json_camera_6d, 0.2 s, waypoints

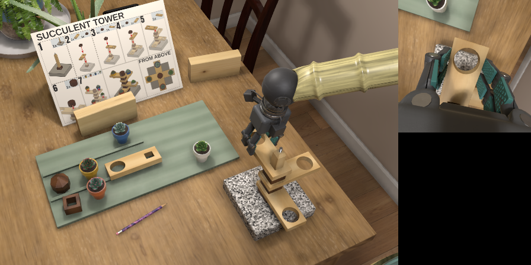R 161 21 1194, -9 52 85, 90 -32 29, 57. Camera 1123, 2 -63 -78
{"arm": {"position": [0.161, 0.021, 1.194], "rotation": [-0.423, -0.791, 0.442, 0.902, -0.317, 0.295], "gripper": 0.057}}

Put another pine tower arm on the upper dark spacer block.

{"arm": {"position": [0.161, 0.020, 1.195], "rotation": [-0.426, -0.796, 0.430, 0.899, -0.321, 0.297], "gripper": 0.068}}
